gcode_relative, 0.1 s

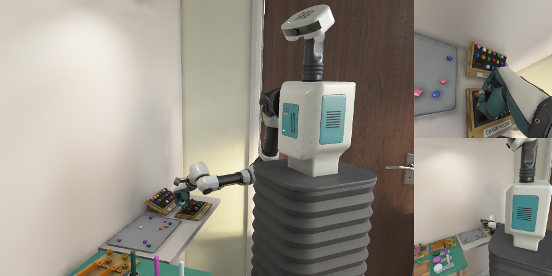R 322 -439 859, 2 -3 -100, 35 -94 4, 2, tips 18 33 106, 19 58 108, 7 44 70, -10 41 62, -21 40 56. Base. Camera 693 866 1445, -35 -92 -19, -93 36 0

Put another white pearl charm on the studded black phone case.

G91 G1 X-3.5 Y-2.9 Z-1.1 A-0.1 B0.0 C-2.8 S0.0
